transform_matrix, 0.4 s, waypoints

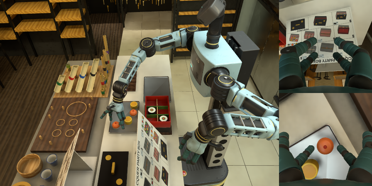R 596 55 863, 28 36 -89, 79 -62 0, 112, tips 18 -79 125, 19 80 124, -19 34 131, -19 -34 131. L 298 481 1120, 32 -12 -94, 35 94 0, 34, tips 19 25 131, 19 -25 131, -19 -25 131, -19 25 131. Base. Camera 490 948 1898, -5 -73 -68, -99 11 -5
right matrix: 0.548 0.787 0.283 0.596 0.701 -0.617 0.359 0.055 0.457 0.002 -0.890 0.863; gripper: 0.112; thumb: 0.018 -0.079 0.125; index: 0.019 0.080 0.124; middle: -0.019 0.034 0.131; ring: -0.019 -0.034 0.131
left matrix: -0.881 0.346 0.322 0.298 0.324 0.938 -0.120 0.481 -0.344 -0.002 -0.939 1.120; gripper: 0.034; thumb: 0.019 0.025 0.131; index: 0.019 -0.025 0.131; middle: -0.019 -0.025 0.131; ring: -0.019 0.025 0.131
base: 0.000 0.000 0.000

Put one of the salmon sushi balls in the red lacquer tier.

right matrix: 0.546 0.788 0.285 0.596 0.701 -0.615 0.359 0.056 0.459 0.004 -0.889 0.845; index: 0.019 0.079 0.125; middle: -0.019 0.034 0.132; ring: -0.019 -0.033 0.131
left matrix: -0.881 0.346 0.323 0.298 0.324 0.938 -0.120 0.481 -0.344 -0.001 -0.939 1.120
